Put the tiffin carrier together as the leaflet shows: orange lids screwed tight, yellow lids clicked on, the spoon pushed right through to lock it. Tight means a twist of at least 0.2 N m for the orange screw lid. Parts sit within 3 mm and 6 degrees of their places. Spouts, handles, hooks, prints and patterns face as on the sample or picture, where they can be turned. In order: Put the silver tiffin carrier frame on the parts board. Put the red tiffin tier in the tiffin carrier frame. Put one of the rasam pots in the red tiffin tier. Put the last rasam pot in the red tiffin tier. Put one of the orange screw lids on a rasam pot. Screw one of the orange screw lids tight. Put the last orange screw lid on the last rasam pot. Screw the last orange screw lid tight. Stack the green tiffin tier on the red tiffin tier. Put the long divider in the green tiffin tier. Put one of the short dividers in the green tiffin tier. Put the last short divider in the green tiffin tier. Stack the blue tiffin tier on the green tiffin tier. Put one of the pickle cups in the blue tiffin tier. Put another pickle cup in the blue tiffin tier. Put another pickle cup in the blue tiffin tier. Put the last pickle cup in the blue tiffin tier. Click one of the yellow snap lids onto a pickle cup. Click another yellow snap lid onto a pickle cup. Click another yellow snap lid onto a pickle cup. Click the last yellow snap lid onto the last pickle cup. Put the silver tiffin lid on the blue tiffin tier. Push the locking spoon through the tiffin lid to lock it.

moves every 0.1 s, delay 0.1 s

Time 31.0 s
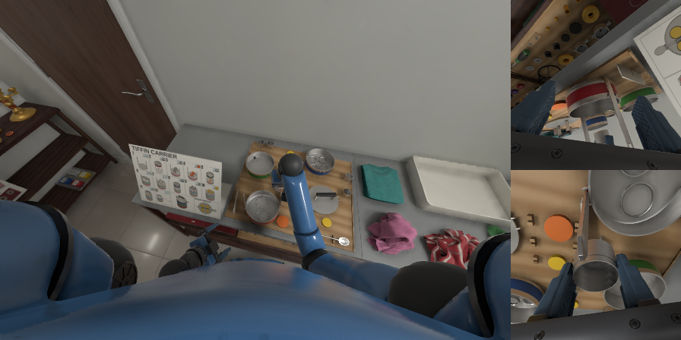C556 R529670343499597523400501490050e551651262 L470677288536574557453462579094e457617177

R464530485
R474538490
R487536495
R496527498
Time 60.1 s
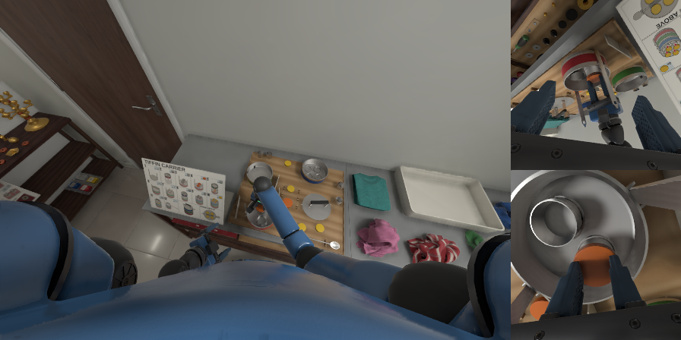C556 R509715334500600500411500545034e546651264 L470677288536574557453462579094e458617177

R499498500500459500500
R500499500500450500500
R500499500500448500500
R500500500500448500500
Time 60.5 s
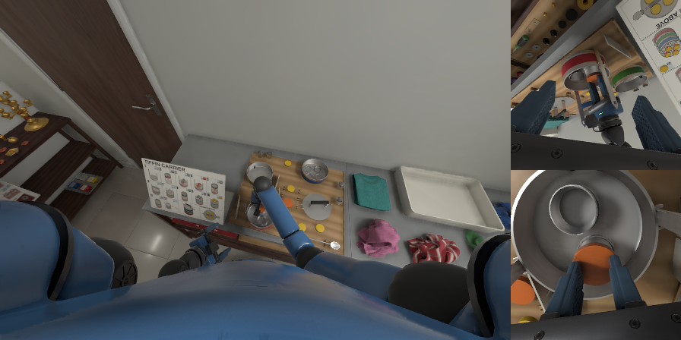C556 R509714334500600500400500496034e547651263 L470677288536574557453462579094e458617177

R500500500500448500500
R500500500500448500500
R500501500500452500500
R501504499499471500500
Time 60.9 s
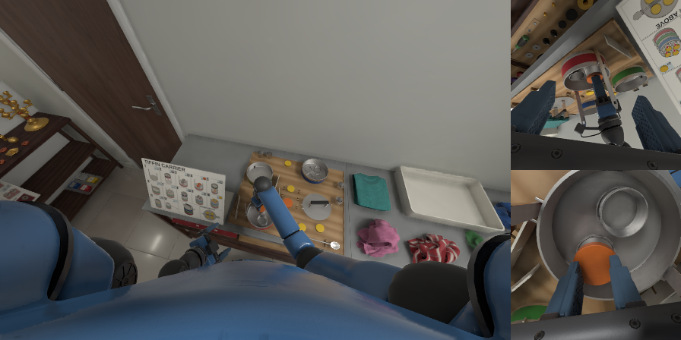C556 R509714334500600500433500425034e547651263 L470677288536574557453462579094e458617177

R501506499499494499500
R501505499500521499500
R501505499500542500500
R501505499500551500500
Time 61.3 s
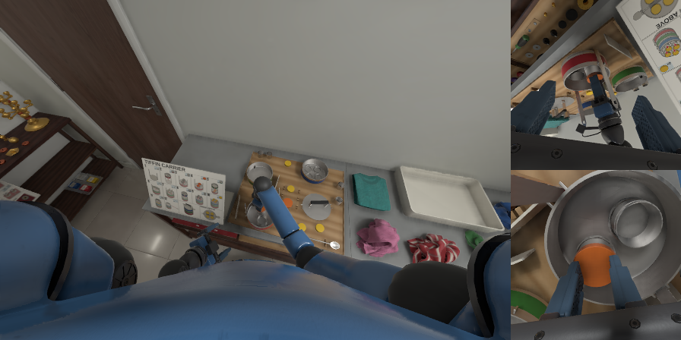C556 R509715334500600500443500418034e546651264 L470677288536574557453462579094e458617177

R501505499499553500500
R501505499499553500500
R501505499500553499500
R501505499500553499500
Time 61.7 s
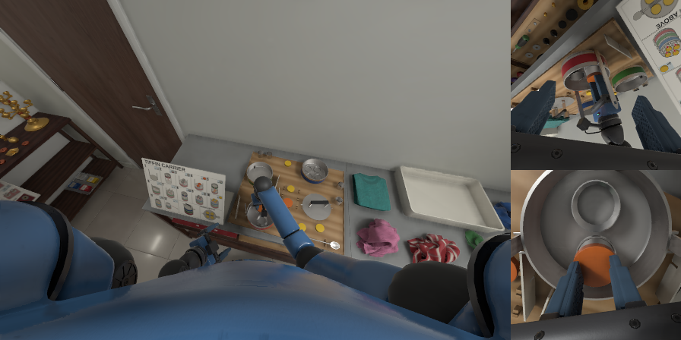C556 R509715334500600500404500472034e546651264 L470677288536574557453462579094e458617177

R501504499500550500500
R500501500500531500500
R500498500500511500500
hold
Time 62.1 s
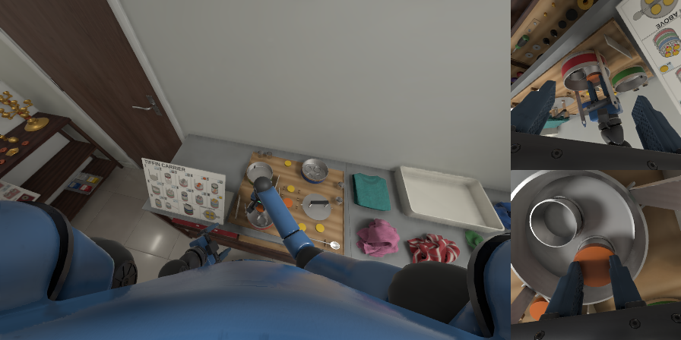C556 R509715334500600500411500545034e547651264 L470677288536574557453462579094e458617177

R500499500500501500500
R500499500
hold
R500500500500497500500
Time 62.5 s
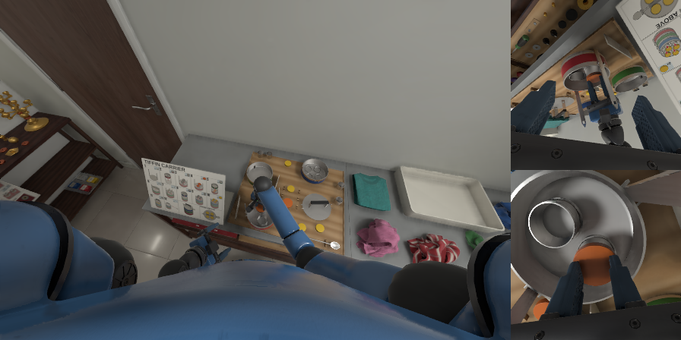C556 R509714334500600500412500547034e547651263 L470677288536574557453462579094e458617177

R500500500500478500500
R500500500500458500500
R500500500500450500500
R500500500500448500500
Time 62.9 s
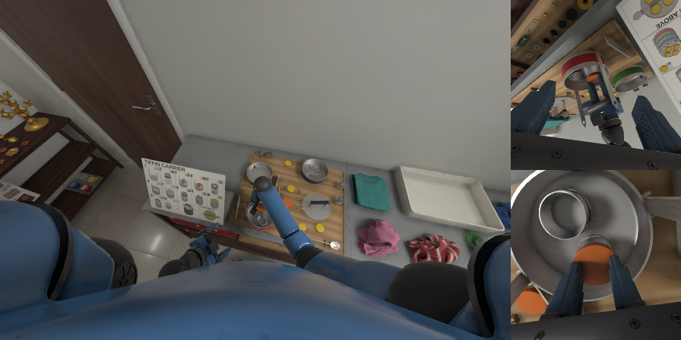C556 R509714334500600500403500525034e547651263 L470677288536574557453462579094e458617177

R500500500500448500500
R500499500500449500500
R500499500500448500500
R500501500500452500500
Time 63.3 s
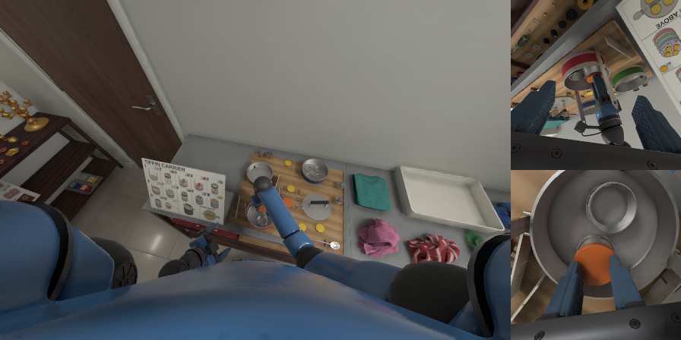C556 R509714334500600500420500441034e547651263 L470677288536574557453462579094e458617177

R500504499500470500500
R501506499499494499500
R501505499499521499500
R501505498500542500500
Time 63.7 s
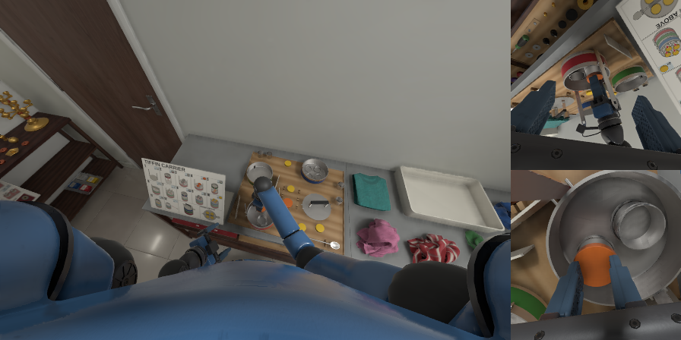C556 R509715334500600500454500411034e546651264 L470677288536574557453462579094e458617177

R501505498500551500500
R501505499499553500500
R501505499499553499500
R501505499500553499500
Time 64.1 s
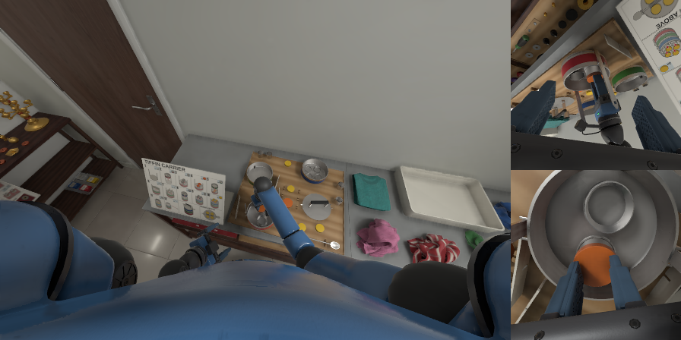C556 R509715334500600500411500453034e546651264 L470677288536574557453462579094e458617177

R501505499500554500500
R501504499500550500500
R500501499500531500500
R500498500500507500500
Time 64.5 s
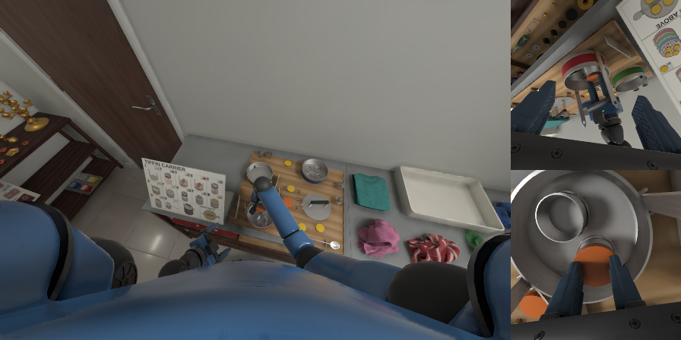C556 R509715334500600500408500539034e547651264 L470677288536574557453462579094e458617177

R500498500500480500500
R500498500500459500500
R500499500500451500500
R500499500500449500500
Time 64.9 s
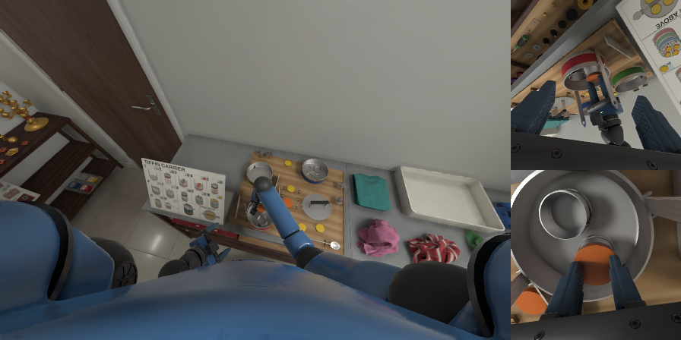C556 R509714334500600500401500516034e547651263 L470677288536574557453462579094e458617177

R500500500500448500500
R500500500500448500500
R500500500500448500500
R500501500500452500500
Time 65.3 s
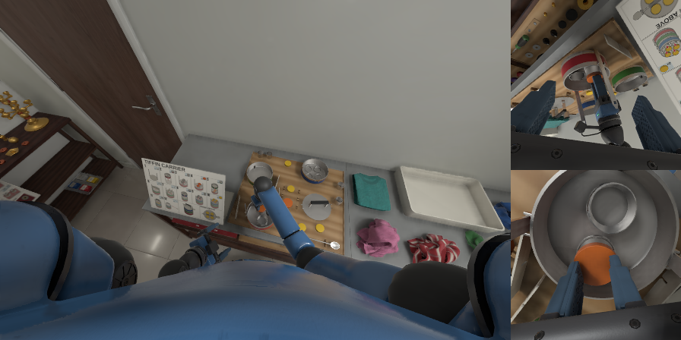C556 R509714334500600500420500440034e547651263 L470677288536574557453462579094e458617177

R500504499500471500500
R500506499500494499500
R500505499499520499500
R501505499499542500500
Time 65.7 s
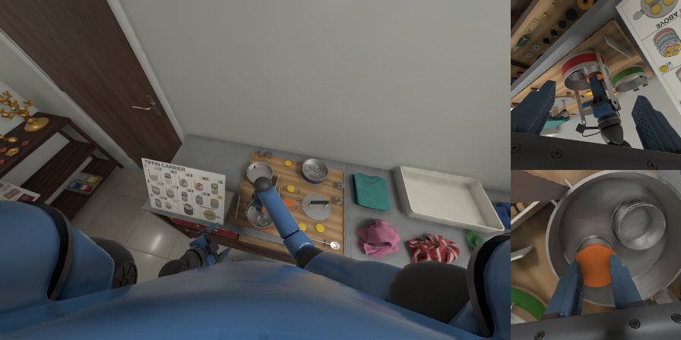C556 R509715334500600500453500412034e546651264 L470677288536574557453462579094e458617177

R501505499500551500500
R501505499500553500500
R501505499500553500500
R501505499500553499500
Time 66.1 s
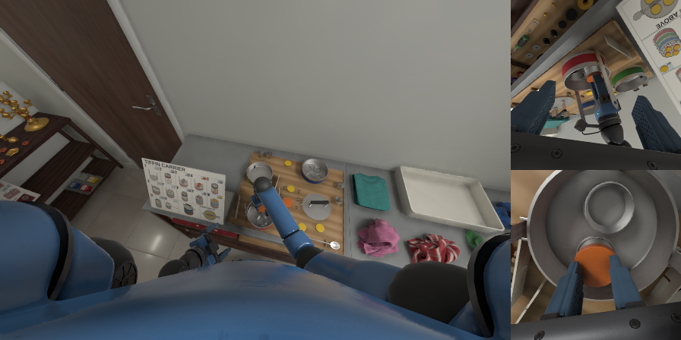C556 R509715334500600500407500462034e547651264 L470677288536574557453462579094e458617177

R501505499499553499500
R501505499500550500500
R500501500500531500500
R500498500500508500500
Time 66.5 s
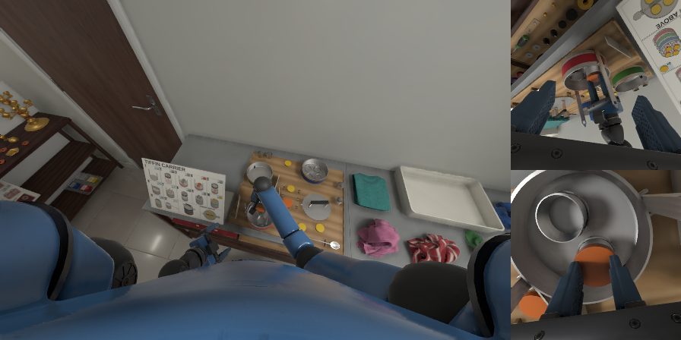C556 R509715334500600500408500538034e547651264 L470677288536574557453462579094e458617177

R500498501500481500500
R500499500500459500500
R500499500500450500500
R500499500500448500500
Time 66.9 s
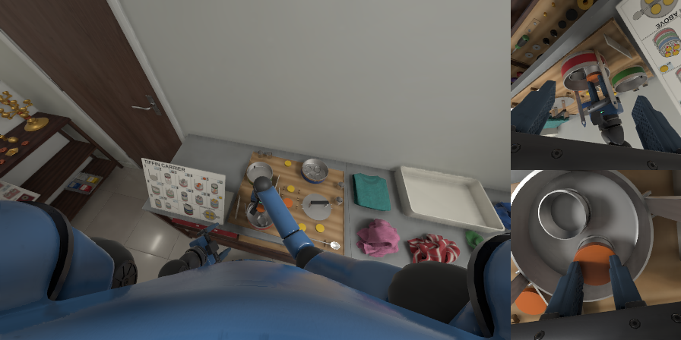C556 R509715334500600500403500525034e546651263 L470677288536574557453462579094e458617177

R500500500500448500500
R500500500500448500500
R500500500500448500500
R500500500500452500500
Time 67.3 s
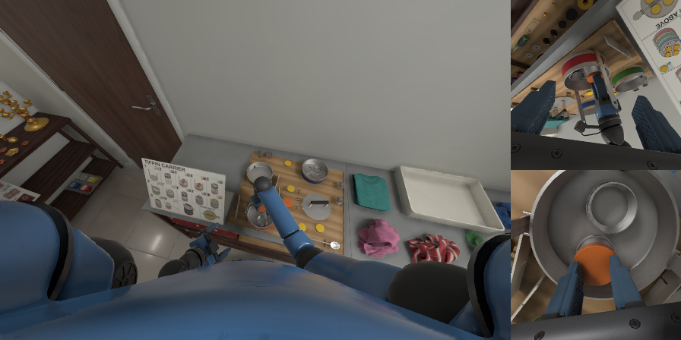C556 R509715334500600500414500448034e547651263 L470677288536574557453462579094e458617177

R500500500500471500500
R500500500500490500500
hold
hold
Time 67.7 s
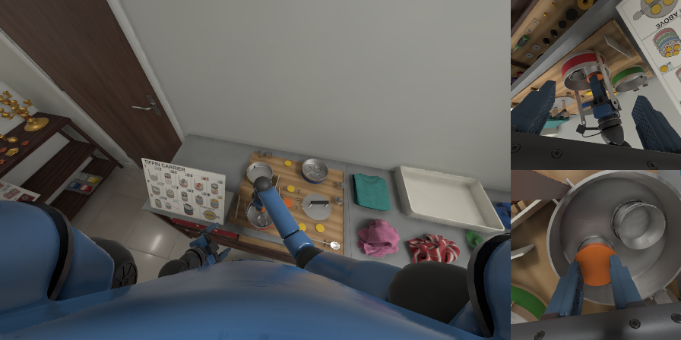C556 R509715334500600500455500410034e547651263 L470677288536574557453462579094e458617177

R501506498
R502512497499501499500
R503518495498501499500
R504525493497503498500
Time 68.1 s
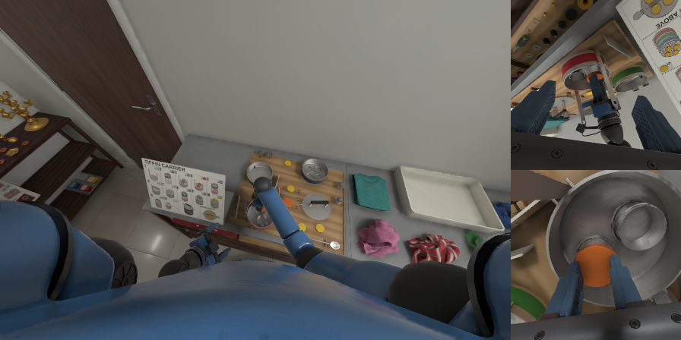C556 R509715334500600500455500411034e546651264 L470677288536574557453462579094e458617177

R504526493497517498500
R504526493497533499500
R504526493497540499500
R504526493497541498500
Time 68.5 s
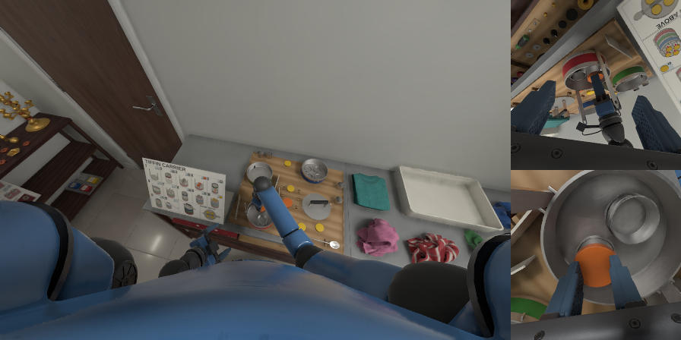C556 R509716336500600500434500425034e546651266 L470677289536574557453461579094e458617179

R504526493498542498500
R504526493498542498500
R504526493497542499500
R504526493497542499500
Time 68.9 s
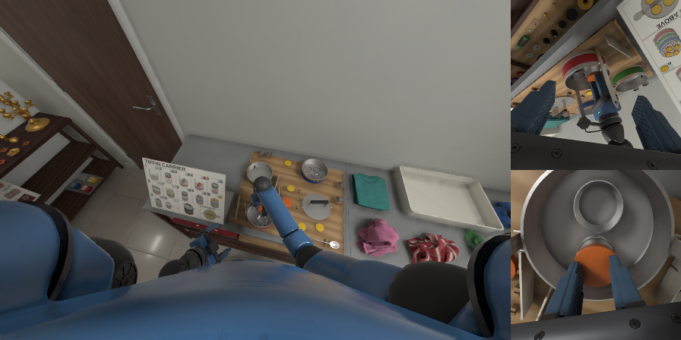C556 R509716336501600500405501469034e546651266 L470677289536574557453461579094e458617179

R504526494497542498500
R504526493497539498500
R504526493498525498500
R504526494497510499500
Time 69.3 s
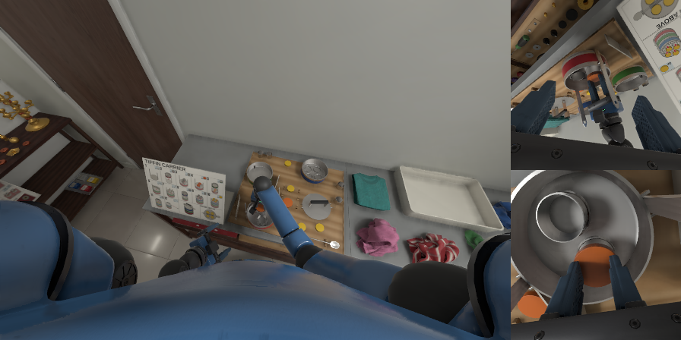C556 R509716336500600500406500535034e546651266 L470677289536574557453461579094e458617179

hold
hold
R502515497499502499500
R501505499
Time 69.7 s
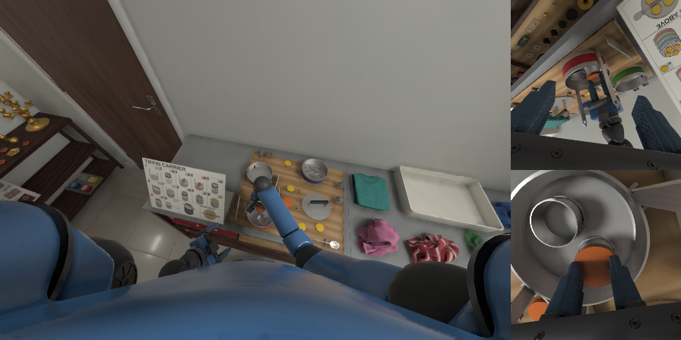C556 R509716336500600500409500542034e546651266 L470677289536574557453461579094e458617179

R500500500499501500500
R500497501
R500496500
hold
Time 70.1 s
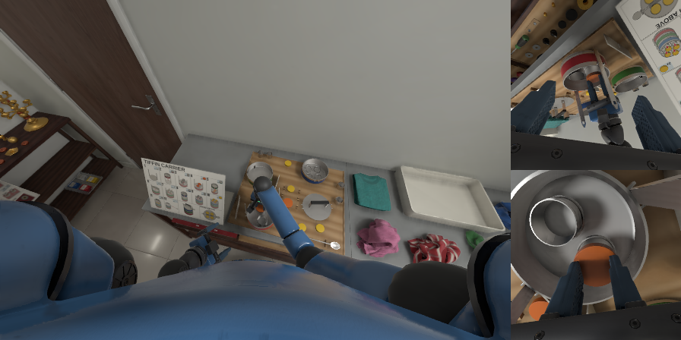C556 R509714334500600499410501543034e546651263 L470676288536574557453462579094e458617176

hold
hold
R500501501
hold
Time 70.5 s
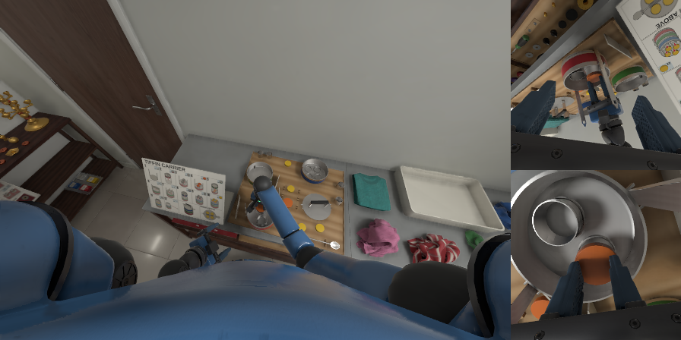C556 R509714334500600499410501543034e546651264 L470677288536574557453462579094e458617177

R500501501
R500502500
hold
hold
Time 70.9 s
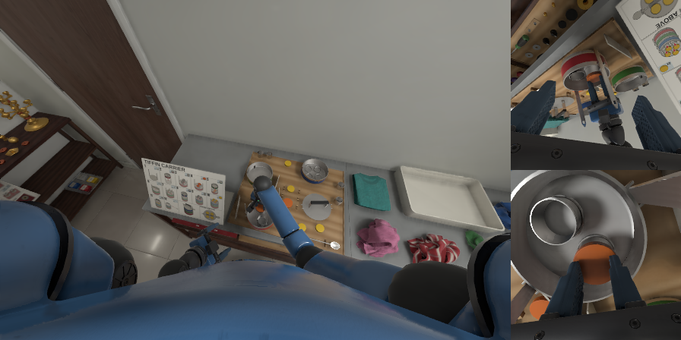C556 R509714334500600499410501543034e546651264 L470677288536574557453462579094e458617177

hold
R501486502501499500500
R502471506501498500537
R506467518500493500500
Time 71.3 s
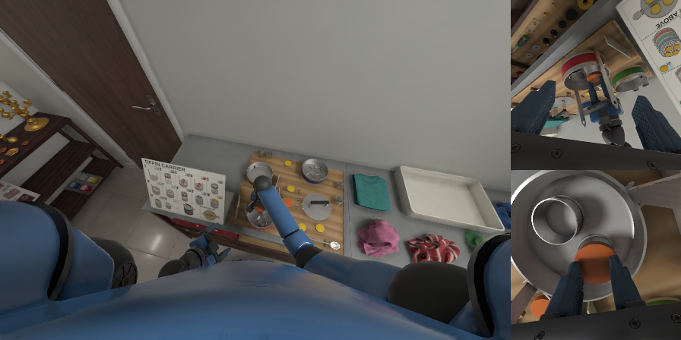C556 R509712334500600500409500543034e546651264 L470677288536574557453462579094e458617177

R510471528499487500500
R513484525499484500500
R516498515500482500500
R518505507500481500500
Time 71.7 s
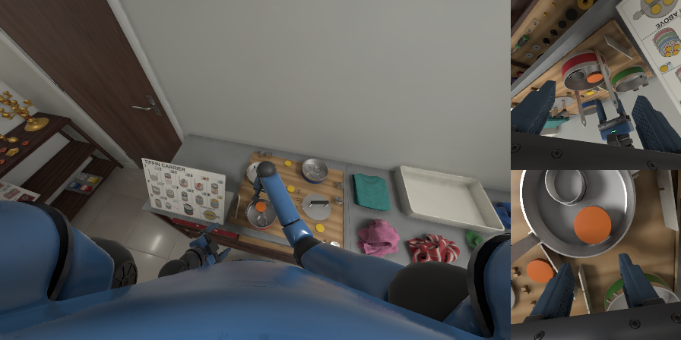C556 R514700344500600500404500526062e545648271 L470677288536574557453462579094e458617177

R518506503500482500500
R518507501501482500500
R518508501501481500500
R518509501500481500500
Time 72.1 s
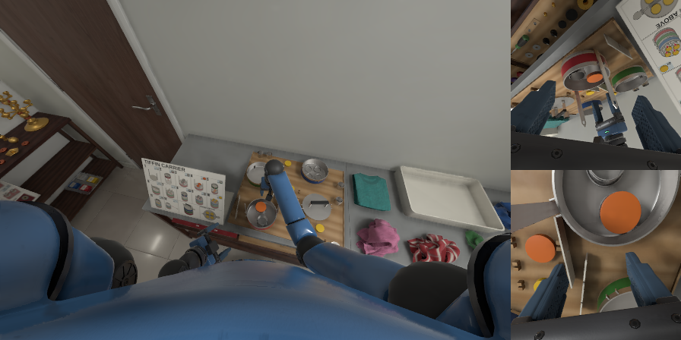C556 R520702346500600500400500502071e548649271 L470677288536574557453462579094e458617177

R518510500500482500500
R518510499500482499500
R518509498500482499500
R519509498500482500500
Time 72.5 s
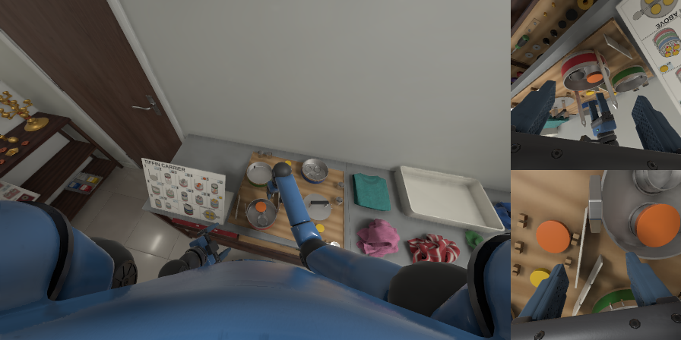C556 R529707346500600500404500473071e550650269 L470677288536574557453462579094e458617177

R518510498500481500500
R518510498500481500500
R518510498500482500500
R518510497500482500500
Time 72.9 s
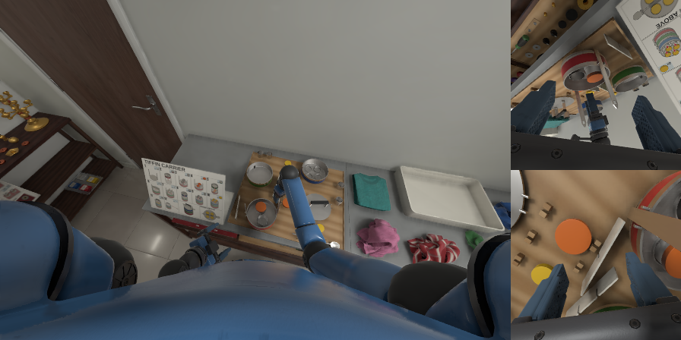C556 R537711346500600500416500446071e553650267 L470677288536574557453462579094e458617177

R518510497500482500500
R515508498500486500500
R510506498500490499500
R505503499501494499500
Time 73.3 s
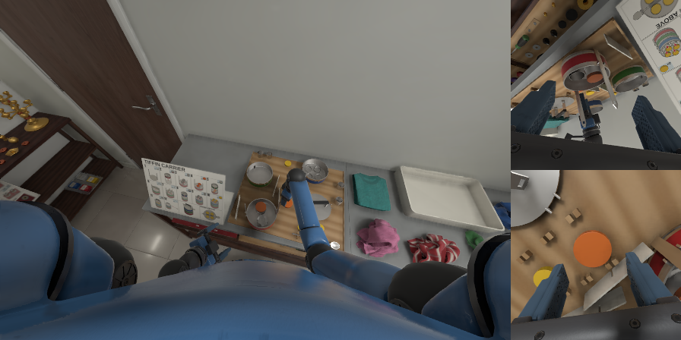C556 R545716344499600500435499424071e555651266 L470677288536574557453462579094e458617177

hold
R500499500500500500500
hold
R500501500
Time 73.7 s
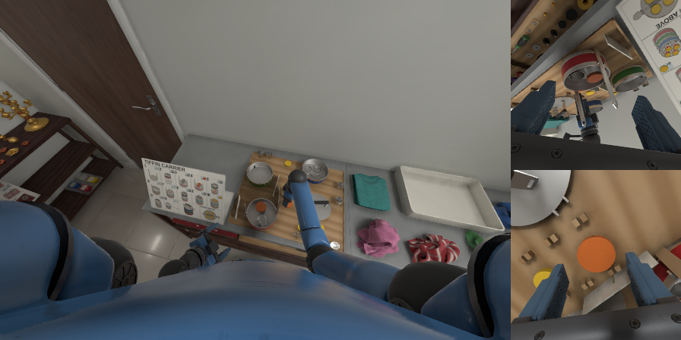C556 R547716344500600500439500421071e555651265 L470677288536574557453462579094e458617177

R500509500
R500517499
R500519499
R500518500
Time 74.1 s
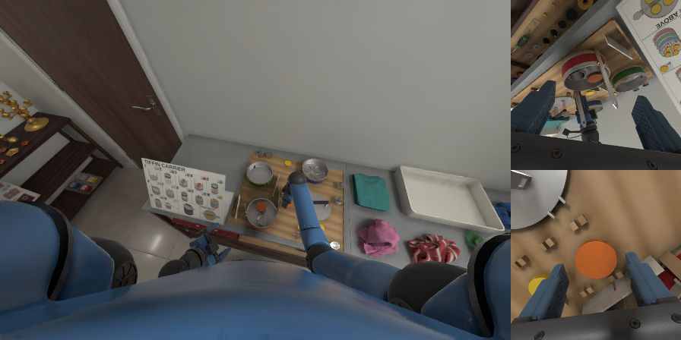C556 R547720344500600500439500421071e555651265 L470677288536574557453462579094e458617177

R500514500
R500511500
R500506500
hold
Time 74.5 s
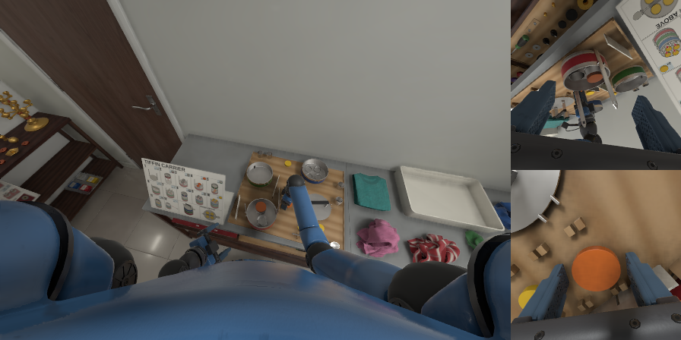C556 R547728344500600500439500421071e555651266 L470677288536574557453462579094e458617177

hold
R500500500500500500460
R500500500500500500460
R500499500500500500460
R500499500500500500460
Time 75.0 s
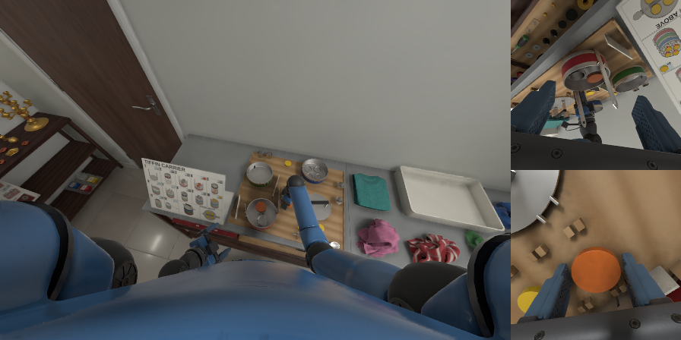C556 R547728344500600500439500421057e555651267 L470677288536574557453462579094e458617177

R500500500500500500490
R500500499500500500490
R500500500500500500490
R500500500
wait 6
R500499499
hold
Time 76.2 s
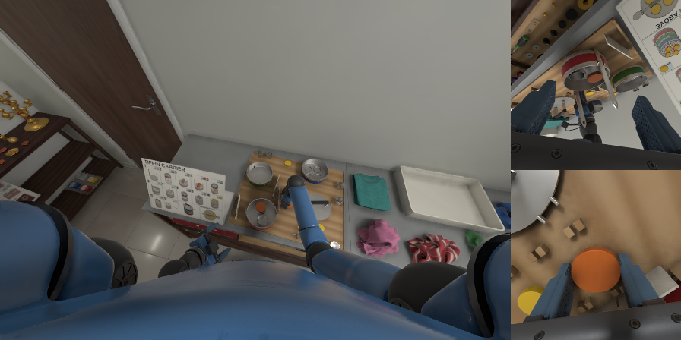C556 R547728344500600500439500421055e555651267 L470677288536574557453462579094e458617177

hold
hold
R500487500
R499473500
R496462501500501500500
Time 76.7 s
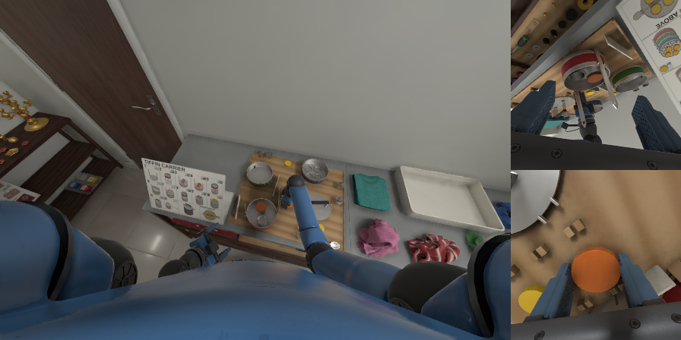C556 R547725344500600500439500421055e555651266 L470677288536574557453462579094e458617177

R490457502500503500500
R476462506500506500500
R462472509499509500500
R454486510499511500500
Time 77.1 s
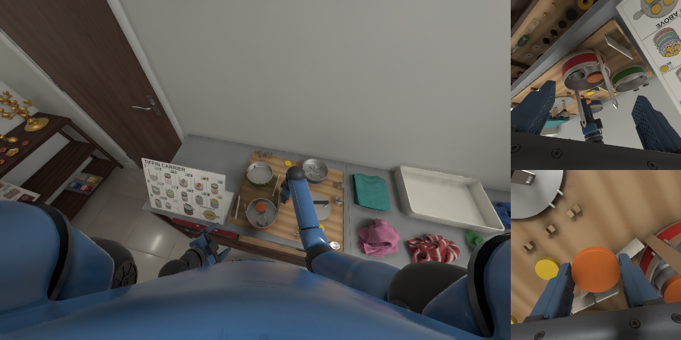C556 R541708345500600501435501424055e554651266 L470677288536574557453462579094e458617177

R450500508500513501500
R452506495500513501500
R458506479500512500500
R471504463501510500500
